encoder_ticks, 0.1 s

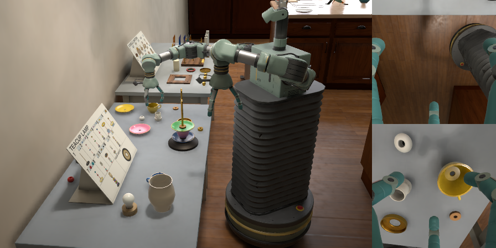R joints 91 48 -99 59 -115 100 -61, 589 -441 839, 0 2 -100, -75 -66 -1, 95, tips 0 -56 147, 48 28 147, -48 28 147. L joints 122 42 -102 89 -110 124 -86, 503 258 1071, 0 0 -100, 0 -100 0, 142, tips 0 82 147, 71 -41 147, -71 -41 147. Torso joints 278. Base. Camera 1161 1452 1704, -34 -82 -47, -92 40 -3
3088,2593,924,2723,735,3191,1353,95,0,-56,147,48,28,147,-48,28,147,3434,2524,884,3064,799,3454,1068,142,0,82,147,71,-41,147,-71,-41,147,278,0,0,2048

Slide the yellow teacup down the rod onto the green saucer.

3075,2586,911,2668,750,3168,1184,95,0,-56,147,48,28,147,-48,28,147,3434,2524,884,3064,799,3455,1068,142,0,82,147,71,-41,147,-71,-41,147,278,0,0,2048
